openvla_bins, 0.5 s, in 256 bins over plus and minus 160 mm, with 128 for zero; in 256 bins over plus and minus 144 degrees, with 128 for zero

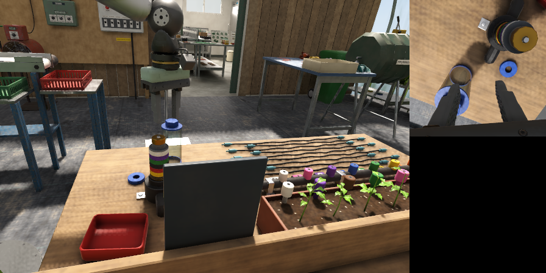R -97 -53 607, -6 91 42, -72 25 -65, 44. Camera 397, 6 -90 -42

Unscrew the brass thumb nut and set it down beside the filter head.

125 140 83 126 157 141 103
